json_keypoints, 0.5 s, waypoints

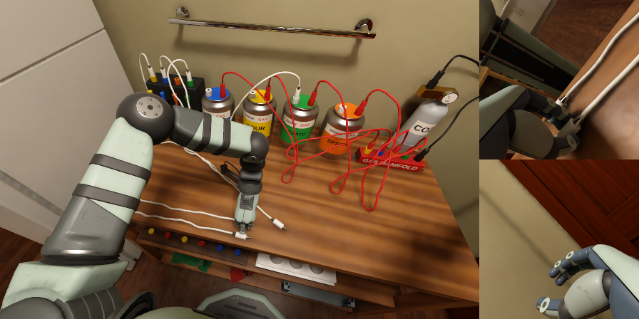R 495 -559 299, 98 -14 15, -16 -98 9, 26, tips 12 20 104, 20 59 105, 5 58 105, -8 34 55. L 359 60 14, -1 -6 -100, 100 2 -1, 14, tips 12 -24 104, 21 -50 107, 5 -52 105, -8 -34 55. Base. Head 13 50. Camera 127 16 583, 63 15 -77, 23 -97 0
{"right": {"points": [377.4, -541.7, 280.9, 498.3, -536.1, 297.3, 491.2, -581.2, 301.3], "thumb": [12.4, 20.1, 104.4], "index": [19.8, 58.9, 104.9], "middle": [5.3, 58.3, 104.7], "ring": [-8.2, 33.8, 55.4]}, "left": {"points": [359.2, 66.2, 133.6, 375.4, 59.8, 13.7, 341.6, 59.3, 13.9], "thumb": [12.5, -24.2, 104.1], "index": [21.0, -49.7, 107.2], "middle": [5.5, -51.5, 105.2], "ring": [-8.2, -33.7, 55.2]}, "base": [0.0, 0.0, 0.000], "head": [0.230, 0.872]}

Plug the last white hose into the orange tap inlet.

{"right": {"points": [378.8, -541.5, 280.5, 499.8, -536.0, 296.7, 492.6, -581.0, 300.7], "thumb": [12.3, 20.2, 104.4], "index": [19.7, 58.7, 104.9], "ring": [-8.2, 33.8, 55.5]}, "left": {"points": [360.9, 67.8, 137.2, 371.4, 60.9, 17.4, 351.4, 60.7, 17.4], "thumb": [14.8, -44.7, 96.9], "index": [18.0, -37.7, 101.2], "middle": [4.5, -41.5, 101.2], "ring": [-8.2, -33.7, 51.9]}, "base": [0.1, 0.0, 0.000], "head": [0.227, 0.872]}
